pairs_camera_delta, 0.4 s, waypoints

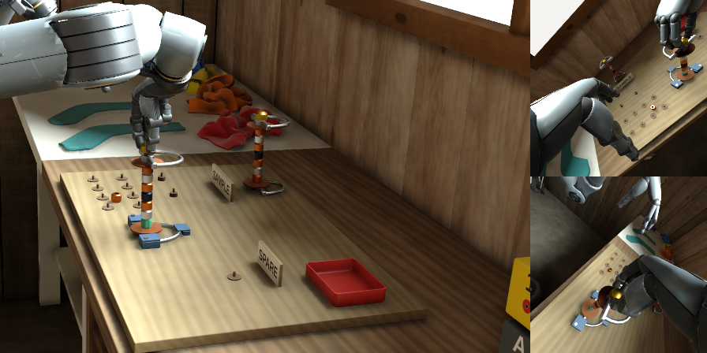R -201 -58 1513, -6 95 31, -41 -31 86, 18, tips 17 30 123, 25 65 124, 6 64 124, -14 43 56. L -365 -177 1687, -7 95 31, -97 0 -24, 96, tips 17 13 122, 29 -106 123, 6 -107 125, -18 -107 121. Base. Camera 630, 7 -95 -32

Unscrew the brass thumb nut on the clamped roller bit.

R: position x=+2 y=-2 z=+1 rotation rx=+3.2 ry=-46.1 rz=-15.5 grip=-15 thumb thumb_x=+1 thumb_y=+10 thumb_z=-3 index index_x=+0 index_y=-5 index_z=-1 middle middle_x=+0 middle_y=-4 middle_z=-1 ring ring_x=+0 ring_y=+0 ring_z=+0 | L: position x=+0 y=+0 z=+1 | base forward=+0 left=+0 turn_left=+0.0
